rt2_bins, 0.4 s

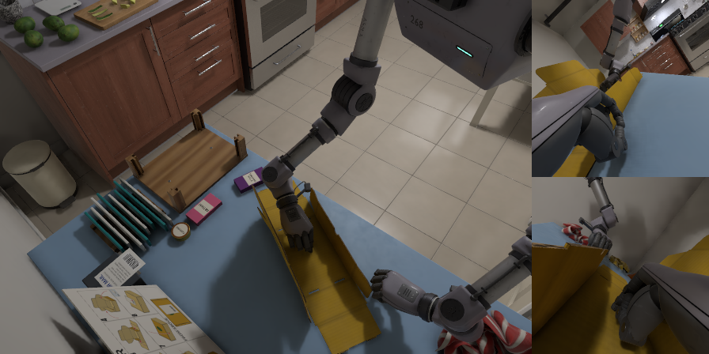R 354 12 12, 5 52 -85, 10 85 52, 0, tips 21 44 80, 20 45 124, 5 43 74, -11 40 66, -27 37 60. L 245 195 15, 19 -43 -88, -35 81 -47, 0, tips 16 -41 108, 21 -51 110, 5 -43 74, -11 -40 66, -27 -38 59. Base. Camera 634 423 963, -24 -58 -78, -89 44 -6

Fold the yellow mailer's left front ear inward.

0 128 128 126 128 128 128 255 128 128 128 128 129 129 128 128 128 128 128 128 128 128 128 128 128 128 128 128 128 255 127 130 129 128 126 130 128 128 125 128 128 126 128 128 126 128 128 128
